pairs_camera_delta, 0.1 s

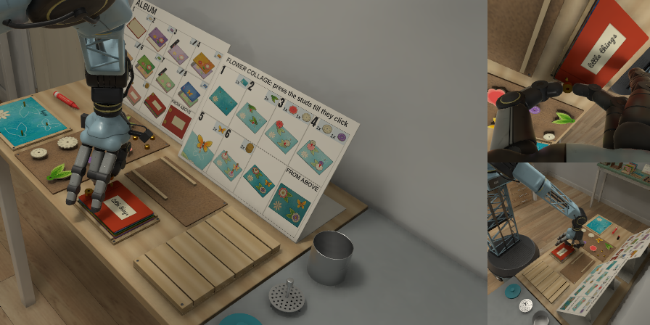R -314 36 1256, -12 84 53, -30 48 -82, 15, tips 0 -22 157, 30 110 167, 0 16 160, -30 111 168. Base. Camera 1666, 10 -80 -59

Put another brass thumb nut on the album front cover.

position x=+3 y=+8 z=+6 rotation rx=+0.9 ry=+0.5 rz=-0.6 grip=-15 thumb thumb_x=+0 thumb_y=+2 thumb_z=-1 index index_x=+0 index_y=+0 index_z=+0 middle middle_x=+0 middle_y=-3 middle_z=-1 ring ring_x=+0 ring_y=+0 ring_z=+0 | base forward=+0 left=+0 turn_left=+0.0
